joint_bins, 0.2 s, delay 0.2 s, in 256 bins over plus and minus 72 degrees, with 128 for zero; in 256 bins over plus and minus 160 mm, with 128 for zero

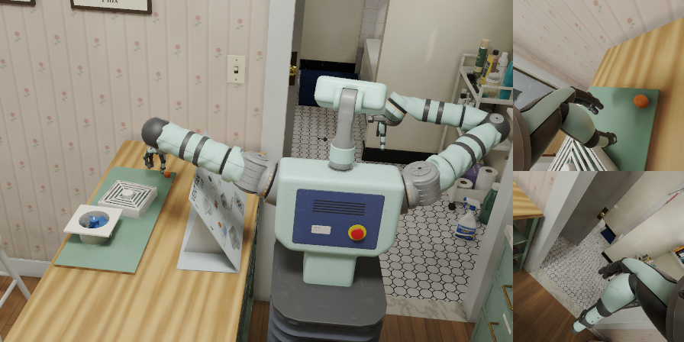R joints 101 77 -73 129 -133 95 -131, 445 -175 272, 0 0 -100, 100 0 0, 81, tips 13 -10 103, 18 89 104, 3 90 105. L joints 79 98 -103 92 77 -57 102, 456 606 86, 0 0 -100, -55 -83 0, 46, tips 12 -10 104, 20 -68 106, 5 -69 105. Torso joints 273. Base. Camera -1337 172 1207, 85 3 -52, 7 -100 5

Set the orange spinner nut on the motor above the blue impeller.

128 128 128 128 128 128 128 255 128 128 128 128 128 128 128 128 128 126 122 129 121 129 136 115 144 128 128 128 128 128 128 128 128 128 128 128 128 128
